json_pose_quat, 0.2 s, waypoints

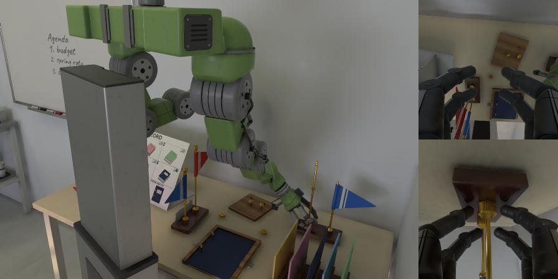R 609 -164 51, 36 -63 -69, 87 50 1, 35, tips 19 -27 147, 18 25 147, -18 16 146, -18 -16 146. L 547 195 333, 0 0 -100, 35 -94 0, 34, tips 18 25 147, 18 -25 146, -18 -25 146, -18 25 146. Base. Camera -428 -737 815, 62 70 -36, 75 -66 2
{"right": {"position": [0.609, -0.164, 0.051], "rotation": [0.343, 0.462, 0.794, -0.195], "gripper": 0.035, "thumb": [0.019, -0.027, 0.147], "index": [0.018, 0.025, 0.147], "middle": [-0.018, 0.016, 0.146], "ring": [-0.018, -0.016, 0.146]}, "left": {"position": [0.547, 0.195, 0.333], "rotation": [0.001, 0.984, 0.180, 0.000], "gripper": 0.034, "thumb": [0.018, 0.025, 0.147], "index": [0.018, -0.025, 0.146], "middle": [-0.018, -0.025, 0.146], "ring": [-0.018, 0.025, 0.146]}, "base": [0.000, 0.000, 0.000]}

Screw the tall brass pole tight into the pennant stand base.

{"right": {"thumb": [0.019, -0.026, 0.147], "index": [0.018, 0.024, 0.146], "middle": [-0.018, 0.024, 0.147], "ring": [-0.018, -0.024, 0.147]}, "left": {"gripper": 0.035, "index": [0.018, -0.025, 0.147], "middle": [-0.018, -0.025, 0.147], "ring": [-0.018, 0.025, 0.147]}}
